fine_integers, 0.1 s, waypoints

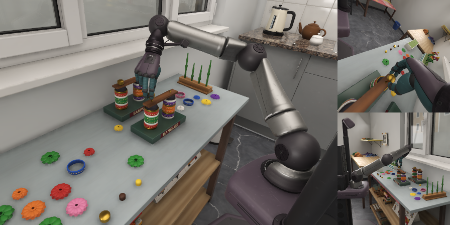R 485 251 180, 1 1 -100, -69 72 0, 21, tips 15 29 124, 24 66 126, 6 65 125, -10 43 56, -22 42 51. Base. Camera -120 596 536, 69 -49 -53, -54 -84 8
48472,25081,17978,-11670,29078,97,2132,1460,2917,12448,2433,6583,12586,622,6514,12501,-981,4282,5585,-2178,4203,5086,0,0,0

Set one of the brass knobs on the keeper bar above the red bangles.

48642,24361,17801,-12040,28964,-33,655,1553,3819,12243,2345,6045,12482,614,6179,12397,-991,4301,5556,-2141,4205,5086,-53,56,2
